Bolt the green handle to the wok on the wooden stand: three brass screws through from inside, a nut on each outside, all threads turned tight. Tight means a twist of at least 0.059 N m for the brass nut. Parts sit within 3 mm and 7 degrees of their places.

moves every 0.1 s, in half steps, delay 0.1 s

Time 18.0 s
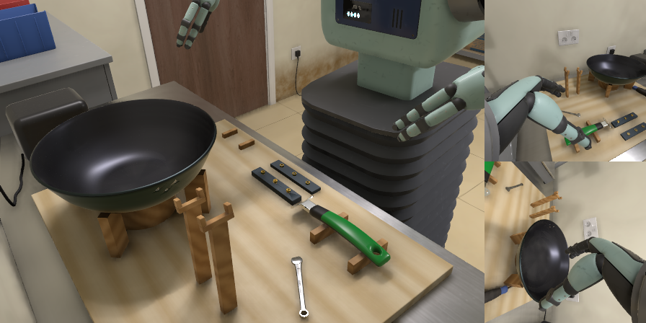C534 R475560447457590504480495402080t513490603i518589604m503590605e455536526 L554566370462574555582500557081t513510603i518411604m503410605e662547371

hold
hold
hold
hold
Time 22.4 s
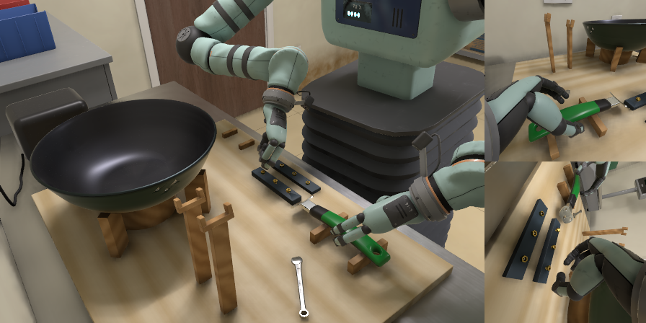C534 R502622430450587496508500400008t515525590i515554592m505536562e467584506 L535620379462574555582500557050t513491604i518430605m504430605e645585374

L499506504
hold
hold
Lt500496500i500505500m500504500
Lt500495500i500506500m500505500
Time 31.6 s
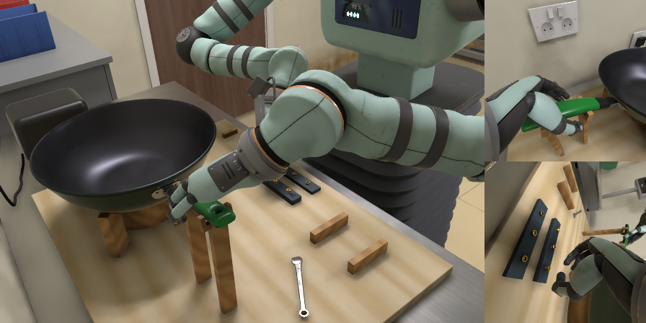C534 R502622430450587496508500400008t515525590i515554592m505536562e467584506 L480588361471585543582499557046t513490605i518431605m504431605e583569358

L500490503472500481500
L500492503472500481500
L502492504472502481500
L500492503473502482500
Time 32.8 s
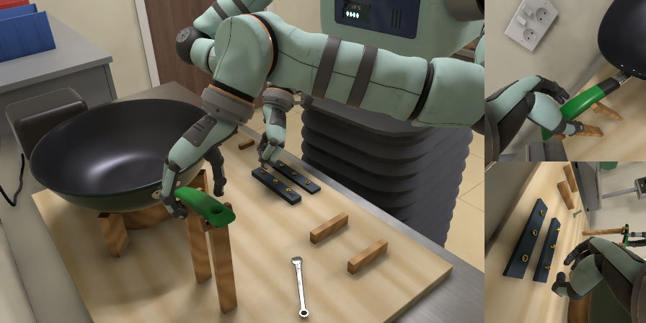C534 R501622430450587496508500400008t515525590i515554592m505536562e467584506 L480586360503600496582500557046t513490605i518431605m504431605e570556360

hold
hold
L503498500
hold
hold
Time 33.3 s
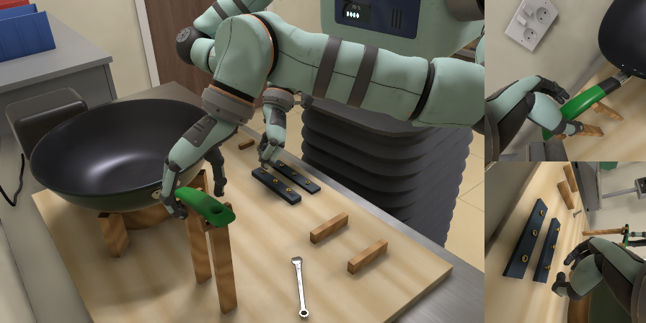C534 R501622430450587496508500400008t515525590i515554592m505536562e467584506 L480586360503600496582500557046t513490605i518431605m504431605e570556360

hold
Lt500496500i500505500m500505500
hold
Lt500496500i500505500m500505500
Lt500496500i500505500m500505500
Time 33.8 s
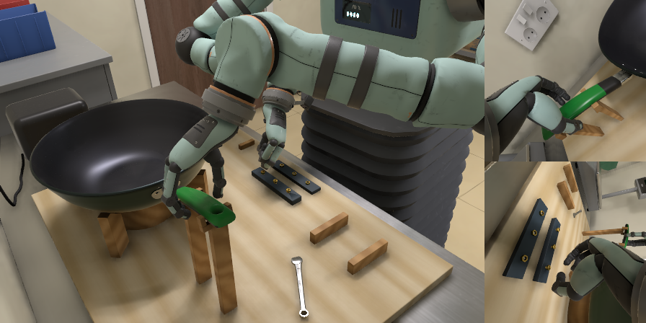C534 R502622430450587496508500400008t515525590i515554592m505536562e467584506 L480586359503600496582500557039t513487605i518435605m504435605e570556360

Lt500495500i500505500m500505500
Lt500495500i500505500m500505500
Lt500495500i500505500m500505500
Lt500494500i500505500m500505500
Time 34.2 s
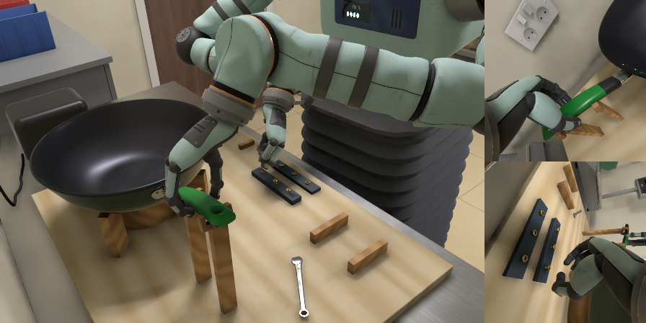C534 R502622430450587496508500400008t515525590i515554592m505536562e467584506 L480586359503600496582500557029t513482605i518441605m504441605e570556360

Lt500498499i500501500m500501500
Lt500493498i500503499m500501499
Lt500488497i499506498m500503499
Lt501485496i499509497m500505498
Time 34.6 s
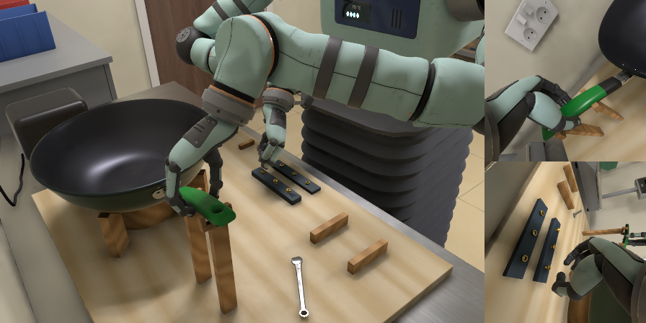C534 R502622430450587496508500400008t515525590i515554592m505536562e467584506 L480586359503600496582500557026t513480604i518442605m504442605e570556360

hold
Li500509498
hold
hold
hold
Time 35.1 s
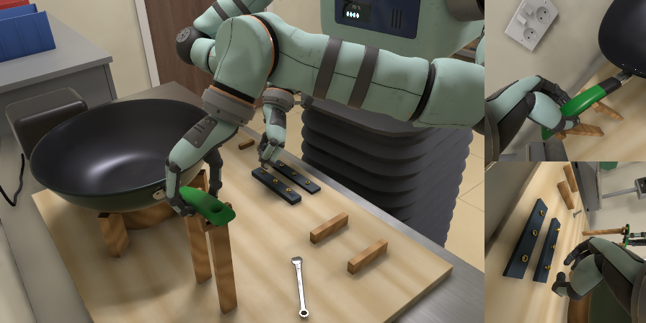C534 R502622430450587496508500400008t515525590i515554592m505536562e467584506 L480586359503600496582500557025t513479604i518443605m504442605e570556360

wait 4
L504496501502500501500
L506498499
L505498496503500502500
L504498498
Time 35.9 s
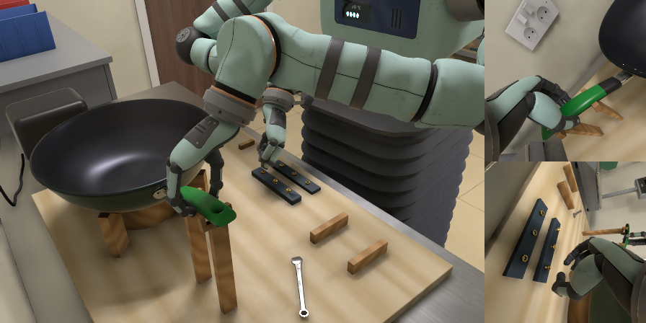C534 R501622430450587496508500400008t515525590i515554592m505536562e467584506 L480586359502600497582500557025t513479604i518442605m504442605e571557359

hold
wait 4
L500498503
hold
hold
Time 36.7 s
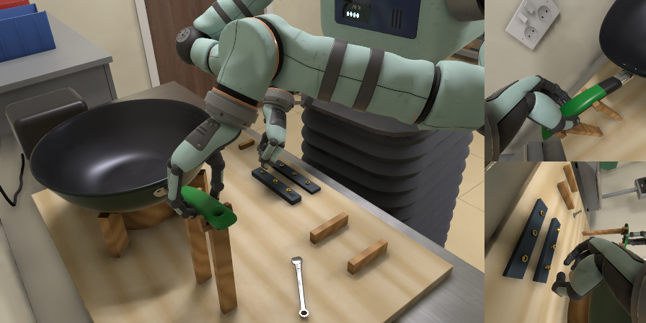C534 R502622430450587496508500400008t515525590i515554592m505536562e467584506 L481586359501600498582500557025t513479604i518443605m504442605e571557359

hold
L503498502502500501500
L504500501503500502500
L503500500503500502500
hold
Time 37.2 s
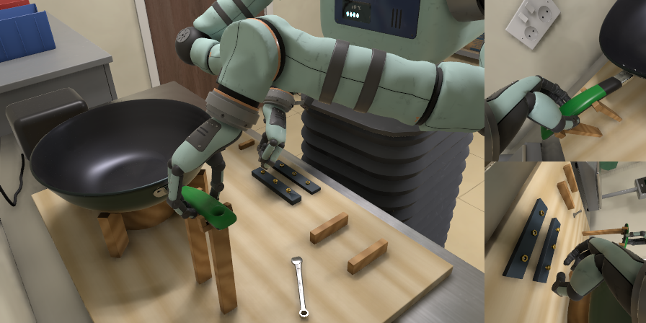C534 R501622430450587496508500400008t515525590i515554592m505536562e467584506 L481586359500600499582500557025t513479604i518442605m504442605e572557359

hold
L503498500
hold
L503496500
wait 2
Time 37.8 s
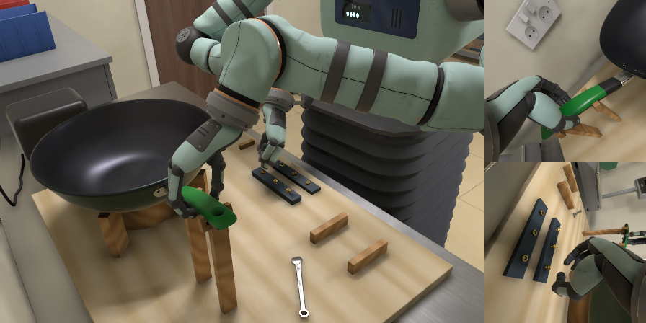C534 R501622430450587496508500400008t515525590i515554592m505536562e467584506 L481586359500600500582500557025t513479604i518442605m504442605e572557359

hold
Lt501490498i499507498m500504499
Lt500497500i500502500m500501500
Lt500501500i500499500m500499500
Lt500501500
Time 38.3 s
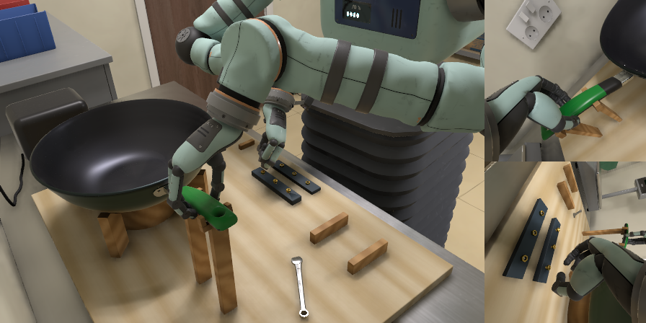C534 R502622430450587496508500400008t515525590i515554592m505536562e467584506 L481586359500600500582500557025t513480604i518442605m504442605e572557359

Lt500501500i500498500m500498500
Lt500502500i500497500m500497500
Lt500505500i500494500m500494500
Lt500509500i500491500m500492500
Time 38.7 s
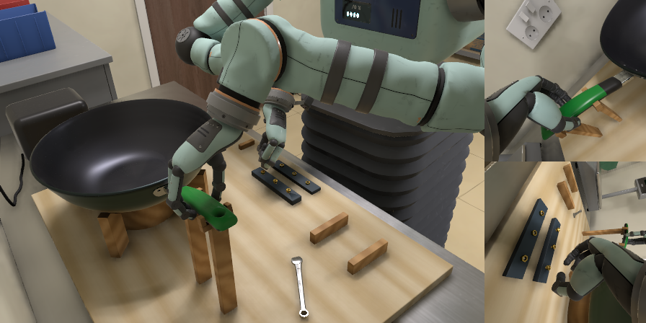C534 R502622430450587496508500400008t515525590i515554592m505536562e467584506 L481586359500600500582500557030t513482605i518440605m504440605e572557359

Lt500507500i500493500m500493500
hold
hold
hold
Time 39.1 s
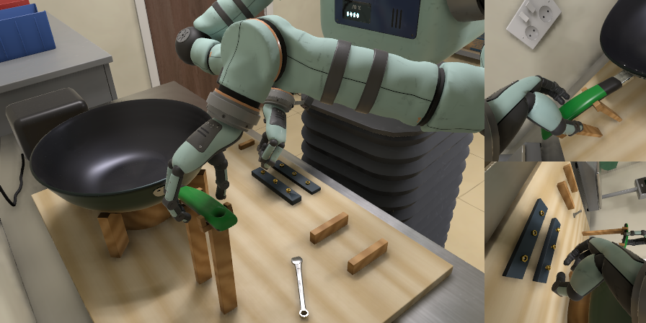C534 R502622430450587496508500400008t515525590i515554592m505536562e467584506 L481586359500600500582500557046t512490605i518432605m503432605e572557359

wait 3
L503490502
L503482502
L503472500503500502500
L504464498508500506500
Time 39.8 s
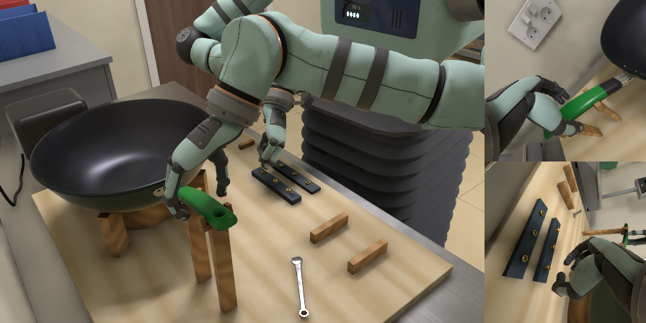C534 R502622430450587496508500400008t515525590i515554592m505536562e467584506 L481585359500600500582500557046t512490605i518431605m503431605e572556359

L505464496514500511500
L508466493523500515500
L510470490527500518500
L510472490528500519500
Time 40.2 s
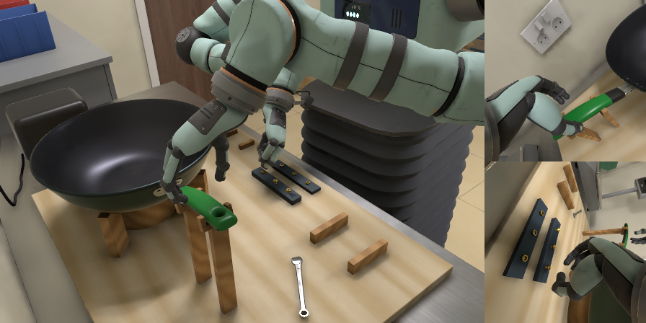C534 R502622430450587496508500400008t515525590i515554592m505536562e467584506 L482577358490599514582500557046t512490605i518431605m503431605e577556356

L510472490528500519500
L509474492527500518500
L506478495521500516500
L504486498513500510500
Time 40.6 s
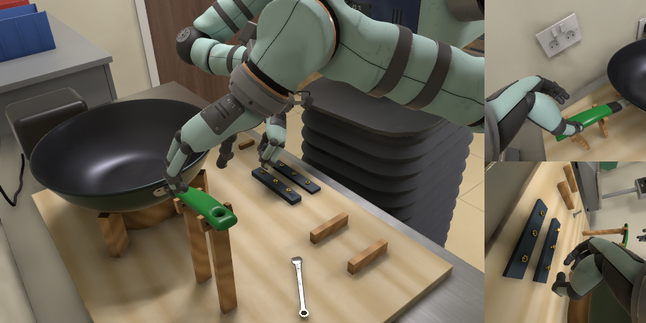C534 R502622430450587496508500400008t515525590i515554592m505536562e467584506 L483572356478592532582500557046t512490605i518431605m503431605e581557355

L503492500506500505500
hold
hold
L502496504
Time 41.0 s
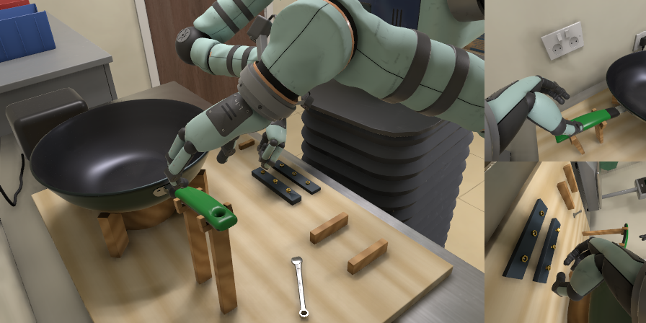C534 R502622430450587496508500400008t515525590i515554592m505536562e467584506 L483570356474589537582500557046t512490605i518431605m503431605e583558355

R500500503
R500516503
R502532501500498500500
R502532501
R502520501
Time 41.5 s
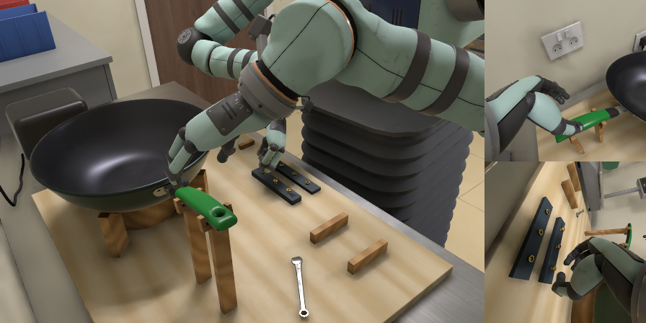C534 R502626430450587496508500400008t515525590i515554592m505536562e468585507 L483570356474589537582500557046t512490605i518431605m503431605e583558355

R502510501
hold
hold
Rt500503500i500498500
Rt500505500i500495500
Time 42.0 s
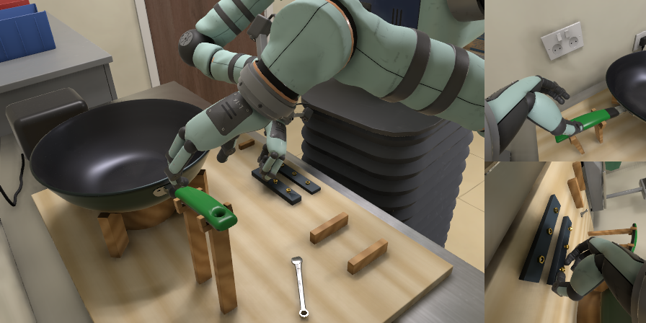C534 R502629430450587495509500400008t514525590i515554591m505536562e469586507 L483570356474589537582500557046t512490605i518431605m503431605e583558355

hold
hold
Ri501495500
Rt500496500i501495500
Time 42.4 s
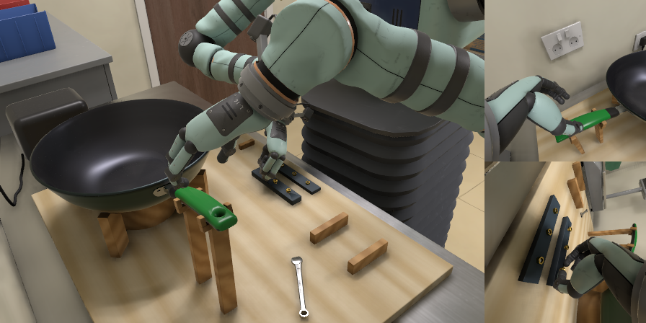C534 R502629430450587495509500400001t514529590i515550592m505536562e469586507 L483570356474589537582500557046t512490605i518431605m503431605e583558355

Ri501495500
Ri500495500
R501500506i500495500
Ri501494499
Ri501494499
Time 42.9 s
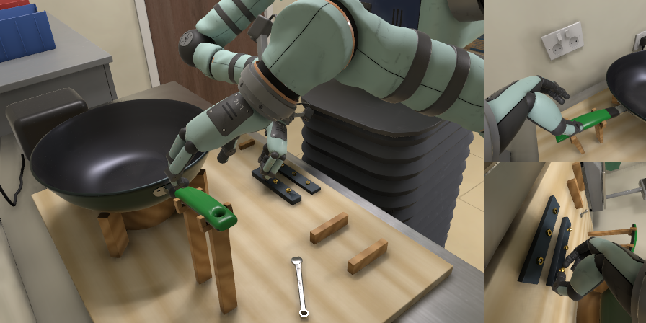C534 R502628430450587495509500400004t514525590i515548593m505536562e469586507 L483570356474589537582500557046t512490605i518431605m503431605e583558355

Rt501502500i501496498
Rt501504499i501495497m500500498
Rt500505499i501495497m500500497
Ri501496498
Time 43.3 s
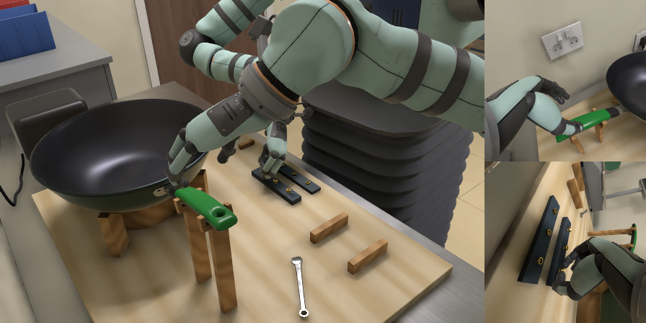C534 R502629430450587496509500400002t515527590i516546592m505536562e469586507 L483570356474589537582500557046t512490605i518431605m503431605e583558355

Rm500500497
Rt500502499
Rm500500497
hold
